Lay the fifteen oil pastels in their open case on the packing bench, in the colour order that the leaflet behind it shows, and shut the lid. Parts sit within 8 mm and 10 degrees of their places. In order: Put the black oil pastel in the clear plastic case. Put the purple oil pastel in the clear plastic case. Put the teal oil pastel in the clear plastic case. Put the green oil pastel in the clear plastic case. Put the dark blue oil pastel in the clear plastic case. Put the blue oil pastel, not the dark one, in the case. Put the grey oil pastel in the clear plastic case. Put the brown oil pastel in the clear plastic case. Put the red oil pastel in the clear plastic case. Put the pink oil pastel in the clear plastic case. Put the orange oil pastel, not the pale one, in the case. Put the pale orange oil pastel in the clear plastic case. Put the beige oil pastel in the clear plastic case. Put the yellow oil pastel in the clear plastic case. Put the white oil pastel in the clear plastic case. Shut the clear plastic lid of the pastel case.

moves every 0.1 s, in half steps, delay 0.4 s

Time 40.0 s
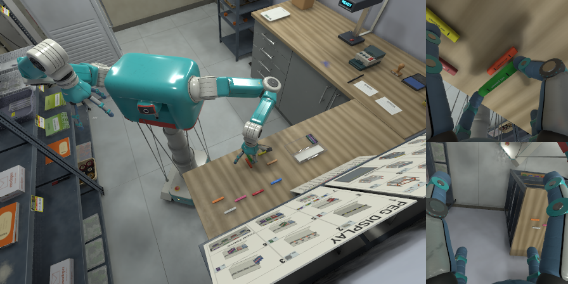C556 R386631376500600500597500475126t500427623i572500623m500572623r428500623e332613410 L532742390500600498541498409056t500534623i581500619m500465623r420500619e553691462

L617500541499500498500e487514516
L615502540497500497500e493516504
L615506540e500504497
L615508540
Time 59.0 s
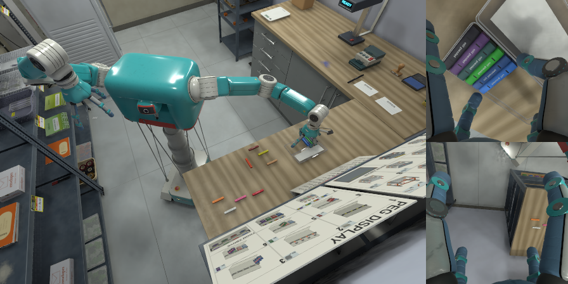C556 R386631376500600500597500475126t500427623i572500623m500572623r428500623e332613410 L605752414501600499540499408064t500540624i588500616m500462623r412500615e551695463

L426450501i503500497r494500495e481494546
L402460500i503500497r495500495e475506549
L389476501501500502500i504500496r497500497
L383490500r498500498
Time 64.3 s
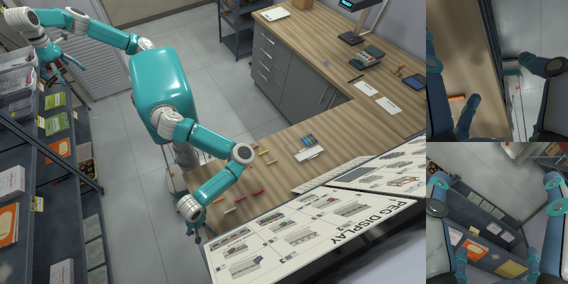C556 R343631428500600500536500407126t500427623i572500623m500572623r428500623e339613492 L476736309500600500449500414068t500541624i592500612m500459623r407500611e521693365

B488482507
L494496499
R493498501 L492496499
hold
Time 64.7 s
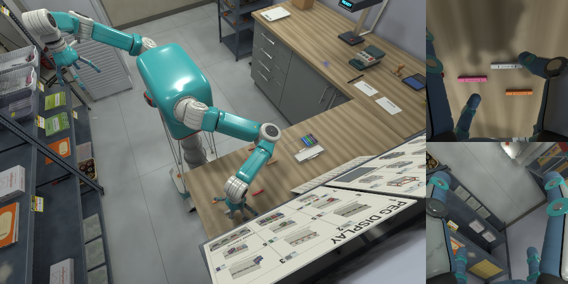C556 R360631421500600500551500414126t500427623i572500623m500572623r428500623e346613483 L511736324500600500464500407068t500541624i592500612m500459623r407500611e546693387

hold
hold
hold
hold
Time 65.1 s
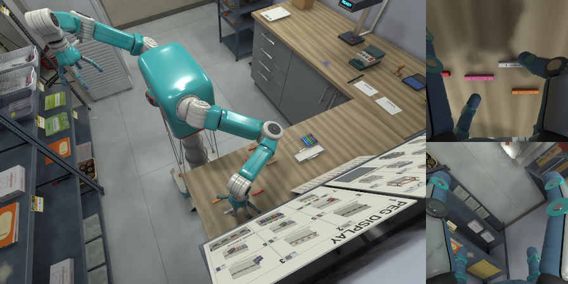C556 R358632422500600500549500413126t500427623i572500623m500572623r428500623e347613485 L507736323500600500462500407068t500541624i592500612m500459623r407500611e545693385

hold
L503498500
hold
L502498499500498500500t500493500m500507500r497500497 B500500500
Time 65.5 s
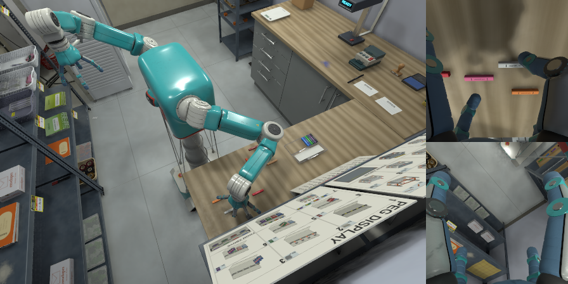C556 R359631423500600500549500413126t500427623i572500623m500572623r428500623e347613485 L508736323500600500462500407068t500541624i592500612m500459623r407500611e545693385

L504500489500492500500t500488500m500512500
L512512477500482500500t500487500m500512500
L527532460498468501500t500487500m500512500
L536548447498456501500t500488500m500512500
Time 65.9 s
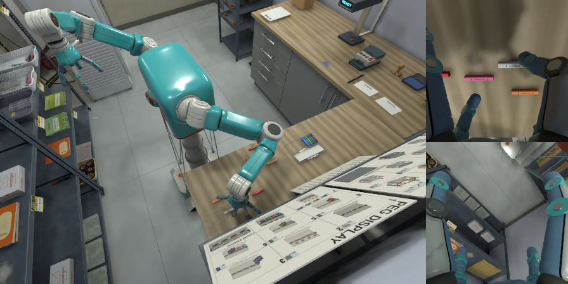C556 R360631423500600500549500413126t500427623i572500623m500572623r428500623e347613485 L508736323500600500463500407066t500540624i592500612m500460623r407500611e545693384

L540554439498450501500t500495498i504500497m500506498r497500498
L540546436498446501500t500497499i504500496m500502499r496500497
L542524434498444501500t500498499m500502499
L542506434498446501500t500494499i501500499m500507499r500500499
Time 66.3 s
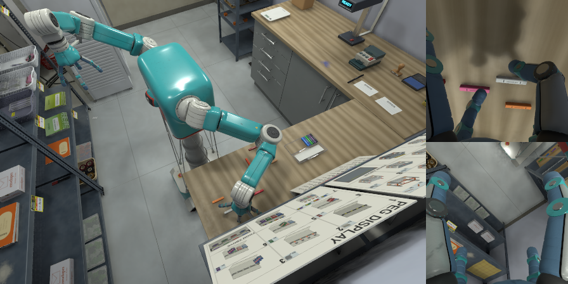C556 R360631423500600500549500413126t500427623i572500623m500572623r428500623e347613485 L513742315500600499485499401036t500524624i592500612m500474624r407500612e543697381

L542498434497446500500t500493498i495500504m500509497r504500503
L542498434499446498500t500500501i501500499m500502501r498500499e475504448
L542498434499446498500t500499500i501500500m500501500r497500497e473502445
L543498433497444500500t500503501i503500497m500497502r497500497e470496442
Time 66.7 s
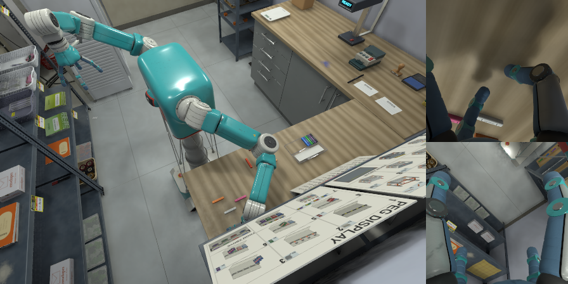C556 R360631423500600500549500413126t500427623i572500623m500572623r428500623e347613485 L522749300499600499525499403027t500519622i595500609m500479622r405500610e539701372

L542498434497446500500t500502501r497500497e468490439
L540498436499448498500i501500499r498500498
L537500438499450498500
L532500448499458498500
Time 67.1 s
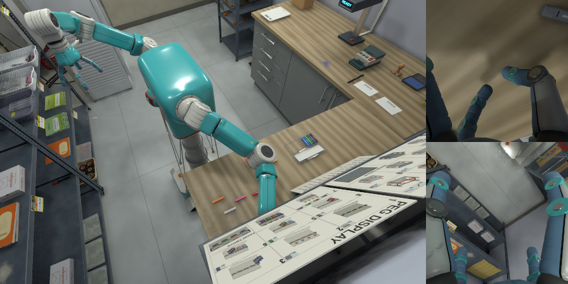C556 R359631422500600500549500413126t500427623i572500623m500572623r428500623e347613485 L531749286500600497562498422021t500517622i595500609m500483622r408500612e533701360

L523500465499470498500
L513498481499482498500
hold
hold
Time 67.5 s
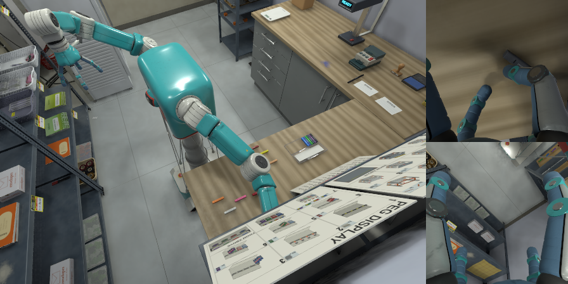C556 R359631422500600500549500413126t500427623i572500623m500572623r428500623e347613485 L540749271502600497587497451024t500519623i596500608m500481623r409500613e524696346

L503500500500500500500
hold
L500498500
L500498500
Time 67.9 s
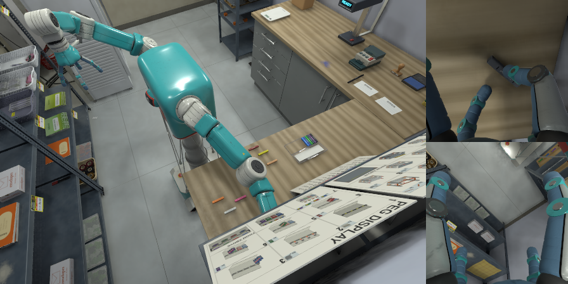C556 R359631422500600500549500413126t500427623i572500623m500572623r428500623e347613485 L541749270502600496590496456025t500519623i596500608m500481623r409500613e522694342

L503500495
L505502491500502500500
L504506489
L505510493
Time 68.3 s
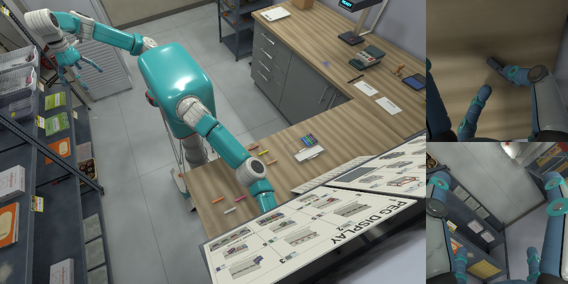C556 R359631422500600500549500413126t500427623i572500623m500572623r428500623e347613485 L541749270502600496590496456025t500519623i596500608m500481623r409500613e522694342

L502514496
L502514499t500495500m500504500r494500495
L500508500
L501504502t500495500m500504500
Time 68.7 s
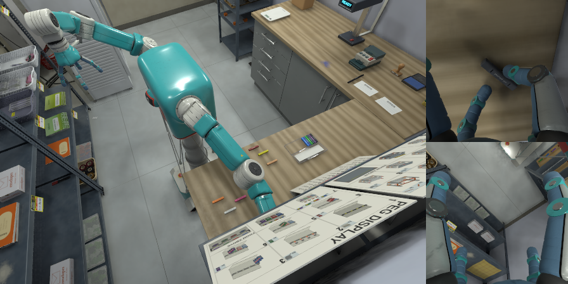C556 R359631422500600500549500413126t500427623i572500623m500572623r428500623e347613485 L542751268502600496589496455025t500519623i596500608m500481623r409500613e518693339

Lt500495500m500505500
Lt500495500
L500498500t500495500m500505500
Lt500499500m500501500
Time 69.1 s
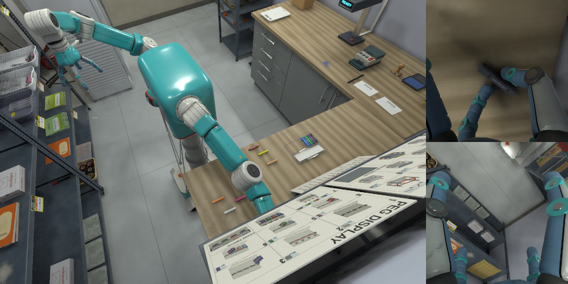C556 R359631422500600500549500413126t500427623i572500623m500572623r428500623e347613485 L542753268502600496589496456016t500514623i596500608m500485623r404500609e517693338

Lt500496498i498500502m500506497r501500501
Lt500494496i496500503m500509495r504500503
L500492500i495500504m500508496r506500505
L501478502t500494497i495500504
L499470511i495500504r505500504
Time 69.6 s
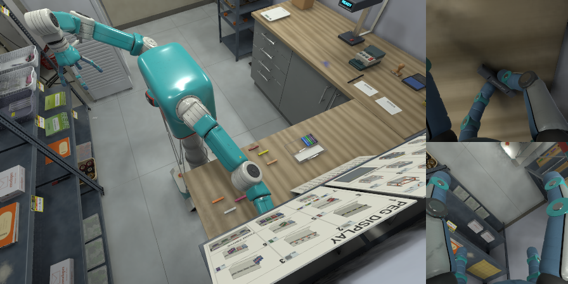C556 R359631422500600500549500413126t500427623i572500623m500572623r428500623e347613485 L542753268502600496589496456009t500510624i596500608m500488623r404500609e517693338

L495478532i495500504r505500504
L493490558i494500504m500508496r506500504e557536575
L486496581i494500504r504500503e560544595
L483496596i494500503r502500501e557540604
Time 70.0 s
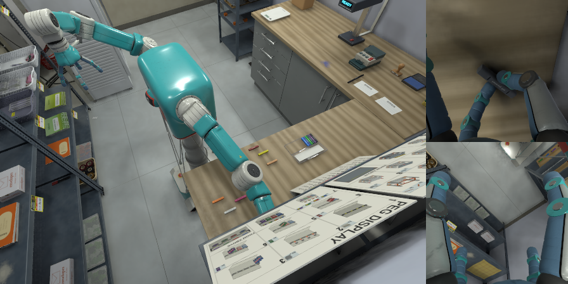C556 R359631422500600500549500413126t500427623i572500623m500572623r428500623e347613485 L541750268502600496589496455007t500509623i590500613m500489623r410500613e520693340

L481496612i494500503r501500501e550536614
L477496623i495500503r499500500e541532622
L476496626e531526620
L477498617
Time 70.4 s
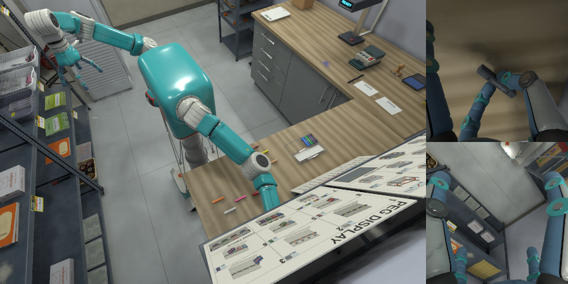C556 R360631422500600500549500413126t500427623i572500623m500572623r428500623e347613485 L539749282502600496590496456007t500509623i585500617m500489623r414500617e532701359

L482502588
L488504554
L493510526
L498518510500500500500
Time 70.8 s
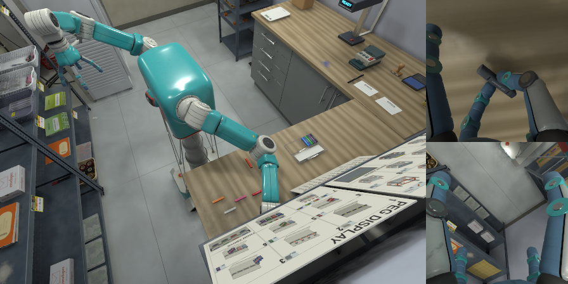C556 R360631423500600500549500413126t500427623i572500623m500572623r428500623e347613485 L535749308502600496590496456007t500509623i579500620m500489623r415500618e540706384

L498516501
L500512500t500496498m500507497
Lt500498499m500503499r499500500
Lt500501500m500499500
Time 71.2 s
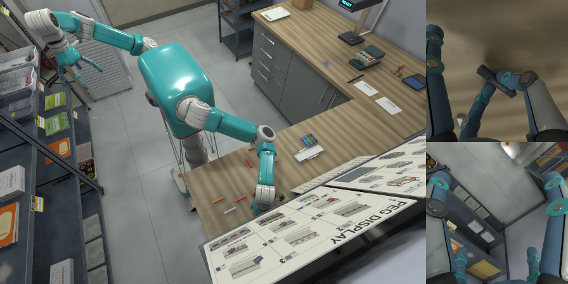C556 R359631422500600500549500413126t500427623i572500623m500572623r428500623e347613485 L532751318502600496589496455007t500509623i579500620m500489623r415500618e540708392

Lt500502500m500498500
Lt500503500m500497500
Lt500504500m500496500r501500501
Lt500510500i507500496m500491500r496500497
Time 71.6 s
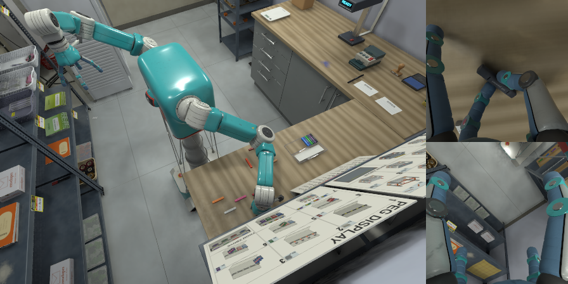C556 R360631422500600500549500413126t500427623i572500623m500572623r428500623e347613485 L532753318502600496589496455008t500509623i579500620m500488623r415500618e539709392

Lt500509500i511500493m500493500r493500494
Lt500507500i511500493r495500496
Li511500492r495500496
Li508500494r491500492
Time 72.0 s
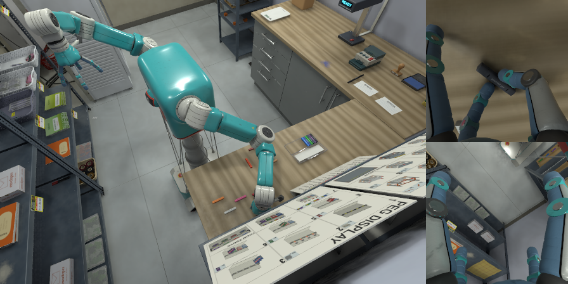C556 R359631422500600500549500413126t500427623i572500623m500572623r428500623e347613485 L532753318502600496589496455015t500513623i579500620m500485623r415500617e539709392

Lm500499500
Li503500497
Lr494500495
Lr494500495
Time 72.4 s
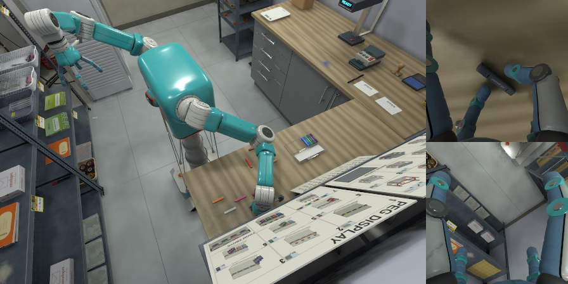C556 R359631422500600500549500413126t500427623i572500623m500572623r428500623e347613485 L532753318502600496589496455029t500522623i592500612m500479623r412500615e539709392

Lt500503500m500497500r497500497
L500492500t500511500m500489500
L500482500500502500500t500519500m500481500r499500499
L500474500500512500500r497500497
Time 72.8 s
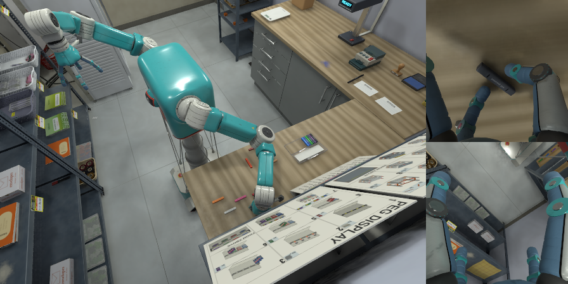C556 R359631422500600500549500413126t500427623i572500623m500572623r428500623e347613485 L532753318502600496589496455030t500522623i595500609m500478623r406500611e539709392

L500472500500522500500r497500497
L500474500501538502500r497500497
L500478500503552500500r498500498
L502486499502560499500e509480498
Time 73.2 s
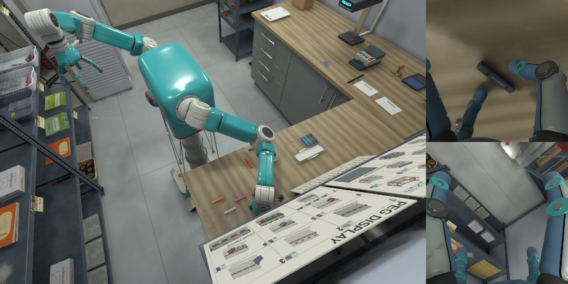C556 R359631422500600500549500413126t500427623i572500623m500572623r428500623e347613485 L532751318502600496589496454056t500535623i596500608m500466623r406500611e540707392

L500494497500562500500
L499498498501564502500r498500498
L500500500503564500500
L502498499502564499500
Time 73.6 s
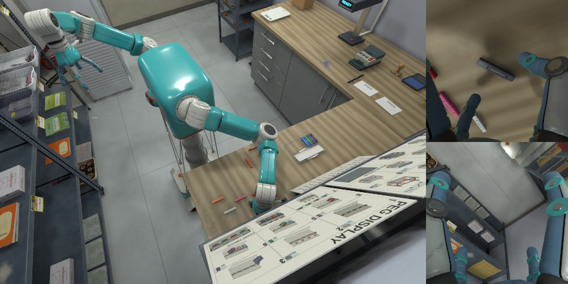C556 R360631423500600500549500413126t500427623i572500623m500572623r428500623e347613485 L532746318501600497570497429069t500541623i596500608m500459623r406500611e543702391

L499498498500564500500r498500498e497506497
L500498500502564499500e495514497
L500500500502564499500r498500498
L500498500502560499500r498500498
